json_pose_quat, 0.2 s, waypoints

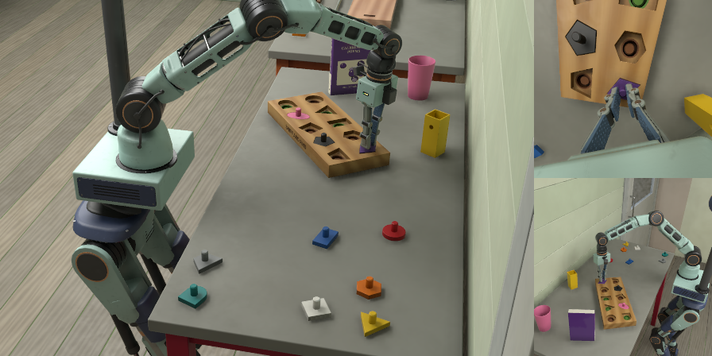R 548 285 976, -7 4 -100, 51 86 0, 14. Base. Camera 677 -1547 1949, -19 84 -52, 98 22 1
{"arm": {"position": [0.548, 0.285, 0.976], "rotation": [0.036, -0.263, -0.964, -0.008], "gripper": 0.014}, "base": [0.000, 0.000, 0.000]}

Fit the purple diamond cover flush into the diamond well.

{"arm": {"position": [0.548, 0.285, 0.972], "rotation": [0.034, -0.258, -0.966, -0.006], "gripper": 0.012}, "base": [0.001, 0.000, 0.001]}
